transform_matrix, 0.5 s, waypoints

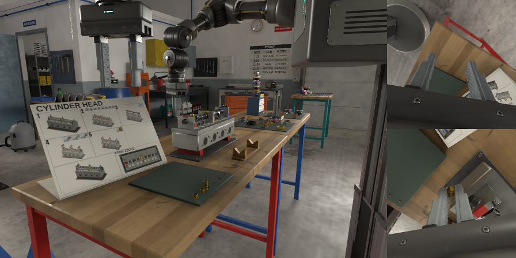R 542 -261 195, 0 1 -100, 65 -76 0, 12. L 447 280 335, 0 1 -100, 100 5 0, 48. Base. Camera 196 679 343, 27 -94 -21, -96 -28 0
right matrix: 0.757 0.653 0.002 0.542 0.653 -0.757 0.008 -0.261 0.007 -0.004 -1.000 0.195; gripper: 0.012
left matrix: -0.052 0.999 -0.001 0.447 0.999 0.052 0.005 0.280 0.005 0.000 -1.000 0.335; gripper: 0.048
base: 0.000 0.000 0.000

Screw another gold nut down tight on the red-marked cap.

right matrix: 0.413 0.911 0.002 0.552 0.911 -0.413 0.004 -0.335 0.005 0.000 -1.000 0.220; gripper: 0.000
left matrix: -0.052 0.999 -0.001 0.447 0.999 0.052 0.005 0.281 0.005 0.000 -1.000 0.335
